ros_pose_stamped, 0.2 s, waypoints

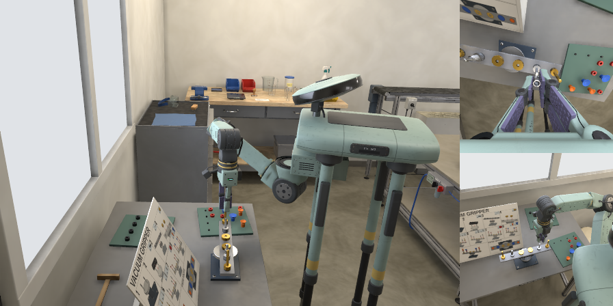R 429 257 202, 0 0 -100, 44 -90 0, 11. Base. Camera 183 1428 860, 19 -91 -36, -98 -21 4
pose: {position: {x: 0.4289, y: 0.2572, z: 0.2019}, orientation: {x: 0.974, y: 0.225, z: 0.001, w: 0.000}}
gripper: {position: 0.0105}
base: {forward: 0.0000, left: 0.0000, turn_left: 0.000}

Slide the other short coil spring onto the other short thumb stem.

pose: {position: {x: 0.4277, y: 0.2563, z: 0.1801}, orientation: {x: 0.974, y: 0.225, z: 0.001, w: 0.000}}
gripper: {position: 0.0000}
base: {forward: 0.0000, left: -0.0001, turn_left: 0.000}
